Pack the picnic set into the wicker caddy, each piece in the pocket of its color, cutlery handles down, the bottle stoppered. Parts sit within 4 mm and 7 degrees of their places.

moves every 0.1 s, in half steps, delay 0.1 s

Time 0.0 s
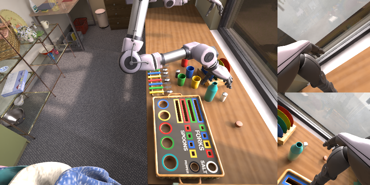C551 R586647380500600501600500498096t515488623i526605624m505606625r484606622l460602603e481597372 L649647579500600500400500502096t515512623i526395624m505394625r484394622l460398603e547603561

hold
Lm500502500
Lm500519499r501511501l500502501
Lm500544485r504542494l505524507
Lm500554462r505562467l511553495
Li500501500m500539457r503549448l512559467
Lm500516470r501520459l507536454
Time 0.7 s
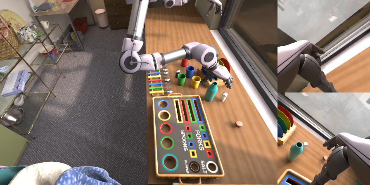C551 R586647380500600501600500498096t515488623i526605624m505606625r484606622l460602603e481597372 L649647579500600500400500502075t515512623i526395624m505448598r489451601l469441605e547603561

Lm500504488r500503481l501509467
Li500499500m500501494r500501493l499498486
Li500501501m500500496r500500495l500499494
R493502510503502500500t500503501i500497501m500496500r500496500l501497501 L491502498t500497501i499508501m500500497
R483502525508502500500t500507501i499493501m500493500r501493500l501495503 L477508492501502501500t500493501i499512501
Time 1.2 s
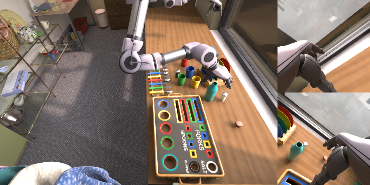C551 R586647380500600501600500498096t515488623i526605624m505606625r484606622l460602603e481597372 L649647579500600500400500502071t515512623i526395625m505456576r489461568l473462561e547603561

R467506545518504501500t500510501i499490501m500490500r501491500l501493503 L457516485504502501500t500490501i499512500r500500499
R453508563527506500500t500511500i499490500m500490500r501490500l501494503 L443520480506502503500t500489501i499510500
R444508576531508499500t500510500i499491500m500489500r501490500l501495502 L431522475506504503500t500490500i499510500
R438506582533510500500t500510500i499490500m500489500r501489500l501494502 L425522475506506503500t500490500i499510500
R437504581534510501500t500510500i499490500m500489500r501489500l502492502 L421524474506504503500t500489500i499510500
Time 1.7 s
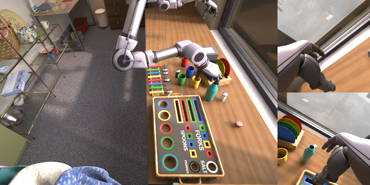C551 R577648393501598518600500493075t515502624i525591626m505592625r485592622l462593607e471597378 L638650575499600504400499504048t515499625i524414626m505456574r489460566l473462560e535608560

R437502581535510500500t500511500i499490500m500490500r501489500l502491501 L420524472507504504500t500489500i499511500
R435502579537512501500t500511500i499490500m500490500r501490500l502491501 L417524472507504504500t500490500i499511500
R435500576537512501500t500510500i499490500m500489500r501490500l502491500 L420520475506504503500t500491500i499511500
R435498574535512500500t500509500i499489500m500489500r501490500l502490500 L420520475506504503500t500492500i500505500
R435496571534514501500t500508500i499494500m500495500r500495500l502490500 L421520474506504503500t500491500i500503500
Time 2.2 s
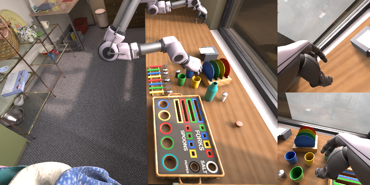C551 R559648417504587550598505483039t515519624i523573626m505573625r487573622l466577609e451591399 L615657568497599511400496508022t515481625i522433626m505456574r489460566l473462560e510613557

R436496569533514503500t500503500i500496500m500496500r500496500l501496500 L424518476506504503500t500497499i499506499
R439494563533512503500t500503500l501496500 L431514480506504503500t501485496i498518494m500500497r500500498l500500498
R450494552527510503500t500506498i500495498m500497499 L443512483t500498500i500499500m500500499r500499500l500500499
R465496535520508502500t500501500i500499500m500499500l500499500 L458508486501502501500t500497500i500499500r500500501
R481498523511506500500i500501500l500499500 L477504492t499504502i501490503m500500502r500500501l500500501
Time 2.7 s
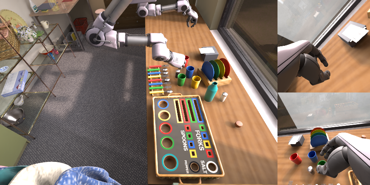C551 R544646434510571570596513474023t515528624i522565625m505567625r487568622l467569609e439582415 L597661562496599515401494510007t516470623i522441624m505456573r489460565l473462559e494612553

R491498510t500498501 Lm500500501
R499498501501500501500 L499502499
Li500499500
hold
hold
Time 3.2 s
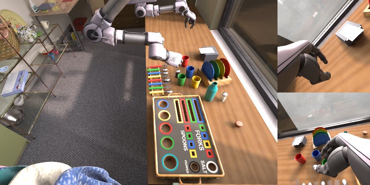C551 R543646436511568572595514473026t515526625i522567625m505567625r487568622l467568609e438581417 L595661562496599515401494511012t515473625i522435626m505457574r489460566l473462559e493612553

B499498496
B496494485
B492489470
B487483455
B483479443
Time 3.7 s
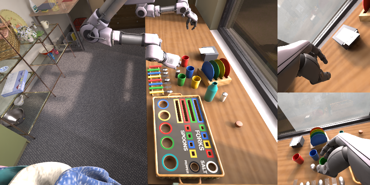C551 R537646429516568571593514466026t515526625i522567625m505567625r487568622l467568609e431581417 L598661551497599516402494518012t515473625i522435626m505457574r489460566l473462559e496612549

B480475433
B478473427
B478472425
B478473426
L501498503500500500500 B478474428
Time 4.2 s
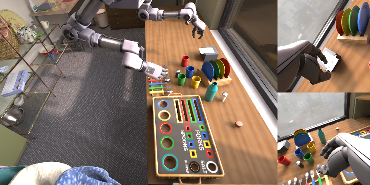C551 R511646408534568565581514443026t515526625i522567625m505567625r487568622l467568609e406581424 L602661509501599516410494543012t515473625i522435626m505457574r489460566l473462559e502612534

B481477436
L501498503 B484480445
B488484457
B493489473
B497495487
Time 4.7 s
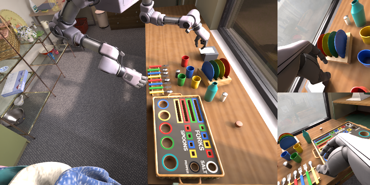C551 R490646398545568557569514429026t515526625i522567625m505567625r487568622l467568609e390581433 L598661481504599516419493559012t515473625i522435626m505457574r489460566l473462559e505612524

L502500500
hold
hold
hold
hold
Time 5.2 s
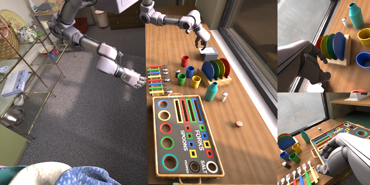C551 R490646398545568557569514429026t515526625i522567625m505567625r487568622l467568609e390581433 L598661481504599516419493559012t515473625i522435626m505457574r489460566l473462559e505612524

hold
R500508500e500508500 L500508500e500508500
R500524500e500524500 L500524500e500524500
R500542500e500540500 L500542500e500540498
R500552500e500548498 L500552500e498546498
R500554500e502548498 L500554500e498546498
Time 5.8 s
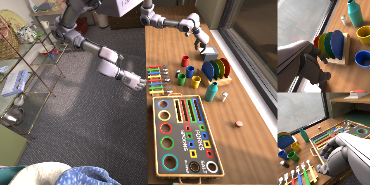C551 R490654398545568557569514429026t515526625i522567625m505567625r487568622l467568609e390588433 L598669481504599516419493559012t515473625i522435626m505457574r489460566l473462559e505619523

R500546500e500544500 L500546500e500544500
R500534500e498540502 L500534500e502544502
R500518500e497526503 L500516500e501530504
hold
L500500500
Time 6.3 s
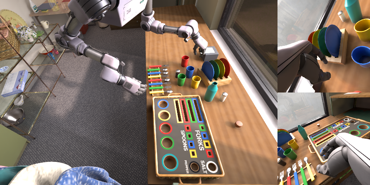C551 R490661398545568557569514429026t515526625i522567625m505567625r487568622l467568609e390596433 L598676481504599516419494559012t515473625i522435626m505457574r489460566l473462559e505627524

hold
hold
L481508502497506505500
L460518505493510511500
L434528512492516517500
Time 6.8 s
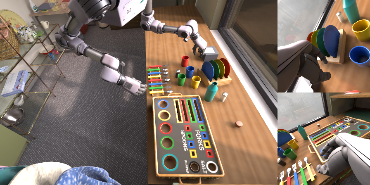C551 R490661398545568557569514429026t515526625i522567625m505567625r487568622l467568609e390596433 L594678481501599514422492562012t515473625i522434626m505457574r489460566l473462559e503626526

L419534515491522523500
L408536516488526526500
L406534518486526528500
L402534517484526527500
L402534517484524527500
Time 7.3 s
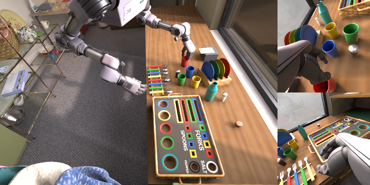C551 R490661398545568557569514429026t515526625i522567625m505567625r487568622l467568609e390596433 L573685484484598507437485576012t515473625i522434626m505457574r489460566l473462559e498620538

L399536520484524527500
L399534522484524527500
L400532525484524527500
L402528525484524527500
L406526526484524527500
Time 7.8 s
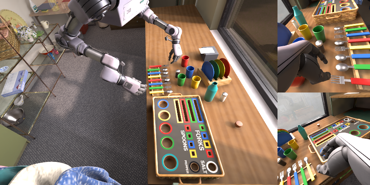C551 R490661398545568557569514429026t515526625i522567625m505567625r487568622l467568609e390596433 L546694489462592499459484590012t515473625i522434626m505457574r489460566l473462559e494612550

L417522524484522525500
L437518517485516519500
L459516511491512514500
L480510506
L494504501
